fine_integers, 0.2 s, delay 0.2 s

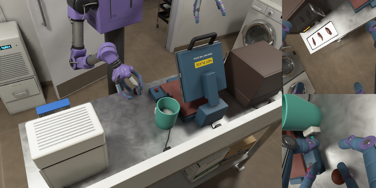R 554 -219 991, 57 26 -78, -81 2 -59, 64, tips 0 -42 179, 42 0 179, 0 42 179, -41 0 179. L 467 414 1262, 41 15 -90, 5 -99 -14, 195, tips 0 110 179, 110 0 179, 0 -110 179, -110 0 179. Camera 1226 -760 1881, -52 45 -72, 61 79 6
55416,-21895,99079,-18204,17009,-3360,6433,0,-4202,17928,4157,24,17869,-18,4191,17866,-4123,36,17904,46667,41409,126156,-29264,-347,-6317,19540,0,10979,17881,10987,-1,17877,1,-10986,17877,-10986,-1,17877

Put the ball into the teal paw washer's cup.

47554,-18477,97421,-20492,16172,-1415,6439,0,-4217,17952,4167,21,17864,-17,4195,17860,-4133,35,17899,46658,41382,126173,-29257,-344,-6322,19540,0,10979,17881,10987,-1,17877,1,-10987,17877,-10987,-1,17877
